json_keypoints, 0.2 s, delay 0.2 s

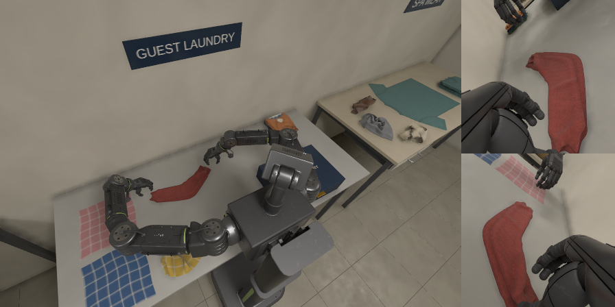R 518 11 151, 0 0 -100, 34 94 0, 37, tips 13 15 105, 18 64 105, 3 64 105, -11 65 102, -23 66 92. L 525 395 114, 2 -2 -100, -26 97 -3, 39, tips 13 -14 104, 18 -65 106, 4 -65 105, -10 -65 102, -23 -67 92. Base. Camera -147 306 1116, 54 -34 -77, -48 -88 5
{"right": {"points": [517.9, 11.1, 271.4, 508.2, -15.7, 151.4, 527.5, 37.7, 151.4], "thumb": [13.0, 14.6, 104.6], "index": [17.5, 63.7, 105.2], "middle": [3.2, 64.3, 105.4], "ring": [-10.7, 64.6, 102.2], "little": [-23.4, 66.0, 91.9]}, "left": {"points": [522.5, 397.5, 234.3, 517.3, 423.2, 113.6, 532.5, 366.7, 115.2], "thumb": [12.8, -13.6, 104.3], "index": [17.7, -64.6, 105.6], "middle": [3.5, -65.0, 105.3], "ring": [-10.3, -65.2, 102.0], "little": [-23.3, -66.8, 91.8]}, "base": [0.0, 0.0, 0.000]}

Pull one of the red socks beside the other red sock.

{"right": {"points": [518.2, 11.2, 271.1, 508.5, -15.6, 151.2, 527.8, 37.8, 151.1], "thumb": [12.8, 13.9, 104.2], "index": [17.5, 63.6, 105.0], "middle": [3.3, 63.5, 105.3], "ring": [-10.6, 65.0, 102.0], "little": [-23.3, 66.1, 91.9]}, "left": {"points": [536.8, 387.3, 184.2, 544.2, 407.0, 62.5, 545.1, 348.5, 67.2], "thumb": [12.9, -13.3, 104.5], "index": [17.7, -64.9, 105.8], "middle": [3.6, -64.2, 105.6], "ring": [-10.2, -64.6, 101.9], "little": [-23.2, -66.4, 91.7]}, "base": [0.0, 0.2, 0.000]}
